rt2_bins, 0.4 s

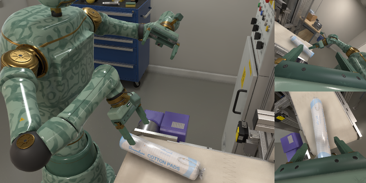R 446 -203 1008, 48 0 -88, -19 -98 -10, 90. L 445 62 1188, 1 -99 -17, -91 -8 41, 110. Camera 628 -798 1579, -25 79 -55, 96 29 -1

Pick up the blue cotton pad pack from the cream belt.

0 136 127 113 127 130 122 46 133 125 127 130 135 132 0
